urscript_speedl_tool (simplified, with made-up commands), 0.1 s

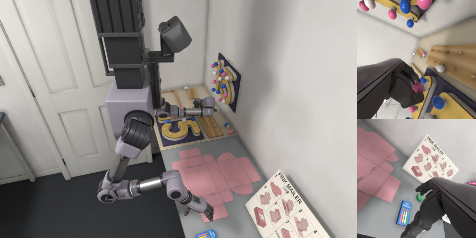R 75 1118 653, 0 99 -12, 100 0 6, 96, tips 15 -12 123, 26 105 124, 5 106 125, -16 106 122, -40 102 103. L 112 1142 1509, -51 85 13, -7 11 -99, 23, tips 15 -27 124, 22 -65 125, 5 -65 125, -12 -43 56, -28 -41 51. Base. Camera 2082, -1 63 78, 100 2 0

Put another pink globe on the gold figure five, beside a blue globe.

right: speedl(in_tool([0.000, 0.000, 0.000, 0.00, 0.00, 0.00]), a=5)
right: rq_move(0)
right: set_thumb([0.000, 0.000, 0.000])
right: set_index([0.000, 0.000, 0.000])
right: set_middle([0.000, 0.000, 0.000])
right: set_ring([0.000, 0.000, 0.000])
right: set_little([0.000, 0.000, 0.000])
left: speedl(in_tool([0.020, 0.157, 0.006, 0.10, -0.54, 0.41]), a=5)
left: rq_move(235)
left: set_thumb([0.000, 0.000, 0.000])
left: set_index([0.000, 0.000, 0.000])
left: set_middle([0.000, 0.000, 0.000])
left: set_ring([0.000, 0.000, 0.000])
left: set_little([0.000, 0.000, 0.000])
set_base([0.000, 0.000, 0.00])
